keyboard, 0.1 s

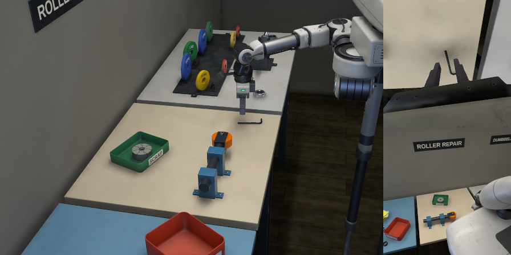R 150 918 1645, 0 100 0, 9 0 100, 32. Base. Camera 984, -2 52 86, 100 5 0

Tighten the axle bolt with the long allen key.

-
